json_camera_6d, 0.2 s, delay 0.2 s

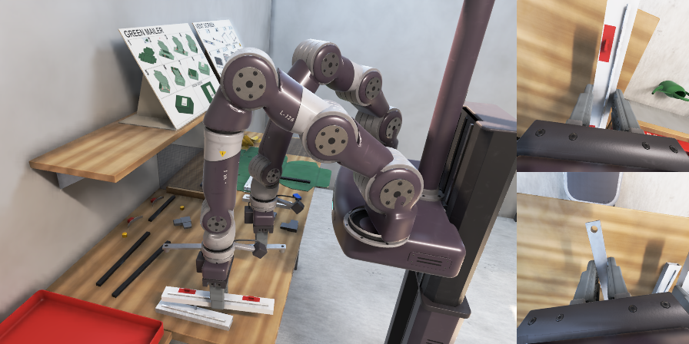R 6 196 919, -5 90 43, 5 44 -90, 17. L -88 283 784, -3 90 44, -12 44 -89, 31. Base. Camera 681, 4 -90 -44
{"right": {"position": [0.006, 0.196, 0.919], "rotation": [0.997, 0.019, 0.068, 0.053, 0.435, -0.899], "gripper": 0.017}, "left": {"position": [-0.088, 0.283, 0.784], "rotation": [0.993, 0.078, -0.093, -0.118, 0.439, -0.891], "gripper": 0.031}, "base": [0.000, 0.000, 0.000]}

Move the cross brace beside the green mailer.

{"right": {"position": [0.038, 0.124, 0.975], "rotation": [0.978, 0.128, -0.165, -0.204, 0.417, -0.886], "gripper": 0.000}, "left": {"position": [-0.118, 0.242, 0.841], "rotation": [0.967, -0.086, 0.239, 0.252, 0.440, -0.862], "gripper": 0.021}, "base": [0.000, 0.000, 0.000]}
